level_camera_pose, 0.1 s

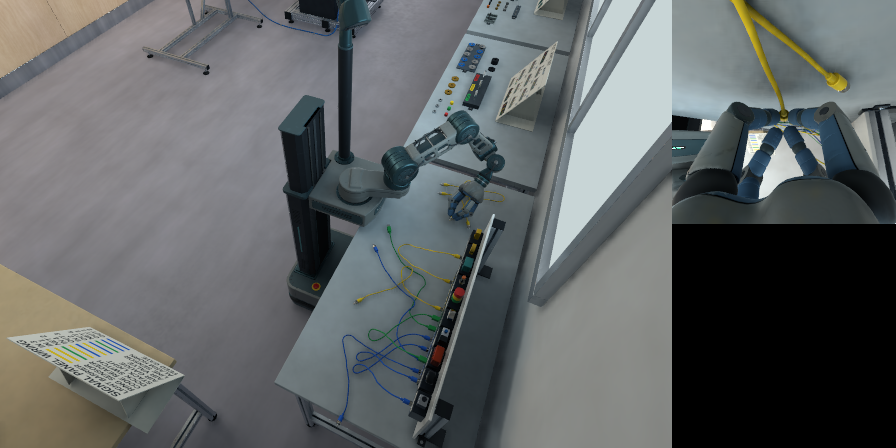R 483 1332 1025, -58 64 -50, 12 -55 -83, 13, tips 0 -20 157, 20 0 157, 0 12 155, -17 0 156. Base. Camera 1385, -1 81 59, 100 1 0
R621833506442564450512445417013t500500500i500500500m500500500r500500500 B500500500

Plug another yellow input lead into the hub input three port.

R614827504445565448515447417010t500503499i495500498
